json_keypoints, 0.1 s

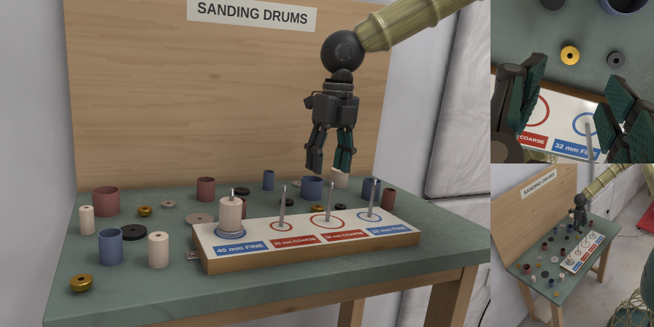R 615 -408 981, 0 1 -100, -40 -92 -1, 58. Camera 198 245 1180, 69 -67 -27, -68 -73 5
{"arm": {"points": [615.1, -409.6, 1100.7, 630.8, -372.1, 981.2, 599.3, -443.8, 980.3]}}

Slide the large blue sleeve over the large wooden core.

{"arm": {"points": [611.7, -461.5, 1093.0, 627.2, -425.3, 973.0, 595.6, -496.9, 972.9]}}
